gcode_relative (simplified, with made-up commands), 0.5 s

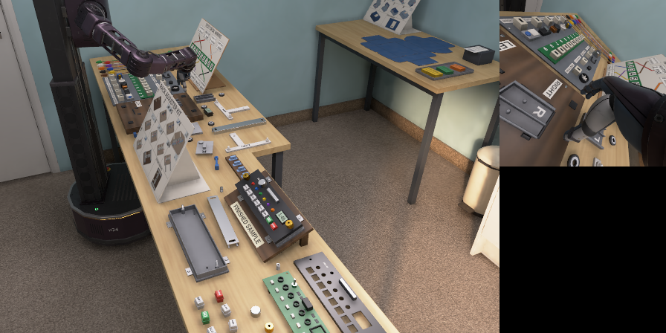R 421 -96 866, -1 0 -100, -25 97 0, 72, tips 12 -3 104, 20 82 105, 5 81 105, -9 33 55, -18 33 50. Base. Camera 476 -2080 1707, 11 83 -55, 99 -13 0

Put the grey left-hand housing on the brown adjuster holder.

G91 G1 X68.8 Y46.6 Z-15.9 A-0.2 B0.0 C-0.6 S71.5
